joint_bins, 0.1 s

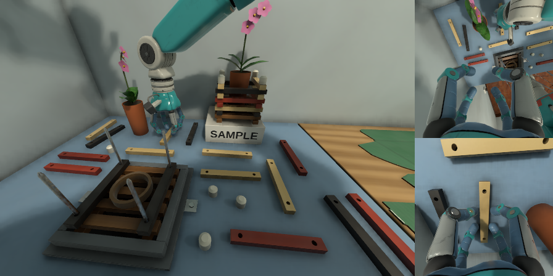R joints 95 17 -116 51 123 -59 30, 570 -93 21, 1 1 -100, 98 20 1, 32, tips 0 -23 123, 24 0 123, 0 22 124, -23 0 123. L joints 111 28 -80 55 -70 98 -38, 538 62 327, 0 0 -100, 0 -100 0, 43, tips 0 28 123, 28 0 123, 0 -28 123, -28 0 123. Torso joints 432. Base. Head -25 33. Camera 158 -38 245, 76 -35 -54, -42 -91 0

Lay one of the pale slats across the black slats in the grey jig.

127 128 130 127 126 127 128 46 128 128 128 128 128 128 128 128 128 128 128 128 128 128 128 128 128 128 128 89 128 128 128 128 128 128 128 128 128 128 128 128 128 128 128 128 128 128
